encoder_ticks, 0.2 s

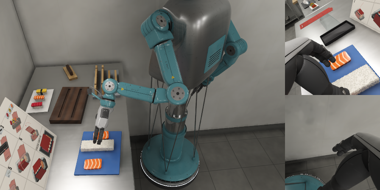R joints -53 -9 9 88 -30 -12 106, 12 -247 731, 29 42 -86, 17 -91 -38, 96, tips 15 -12 123, 21 106 124, 4 106 125. L joints -45 13 53 126 3 -91 106, 41 612 1002, 21 20 -96, 70 -72 0, 62, tips 15 -8 124, 21 -85 126, 4 -86 125. Torso joints 478. Base. Camera -550 1013 1794, 49 -59 -64, -76 -65 1
1441,1947,2147,3049,1711,1912,3260,96,15,-12,123,21,106,124,4,106,125,1537,2192,2654,3479,2084,1013,3254,62,15,-8,124,21,-85,126,4,-86,125,478,0,0,2048

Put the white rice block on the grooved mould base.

1440,1947,2147,3051,1711,1912,3260,96,15,-12,123,21,106,124,4,106,125,1549,2191,2624,3444,2056,1047,3264,62,15,-9,124,21,-86,126,4,-86,125,477,0,0,2048
